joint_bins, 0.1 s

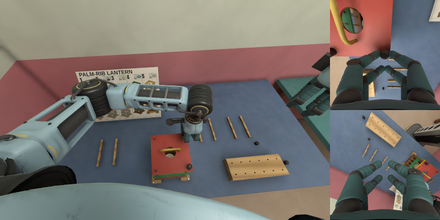R joints 139 73 -118 118 -69 101 84, 383 -309 436, 0 0 -100, -76 64 0, 12, tips 19 -14 131, 19 14 132, -19 14 131, -19 -14 131. L joints 67 11 -84 103 -112 96 105, 353 -44 214, 0 0 -100, 96 26 0, 15, tips 19 15 131, 19 -17 131, -19 -7 129, -19 7 129. Torso joints 812. Base. Camera 123 10 719, 54 10 -84, 17 -98 0

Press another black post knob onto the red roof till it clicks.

128 128 128 128 128 128 128 28 128 128 128 128 128 128 128 128 128 128 128 128 128 128 128 128 128 128 128 60 128 132 128 128 125 128 128 123 129 128 134 129 128 128 128 128
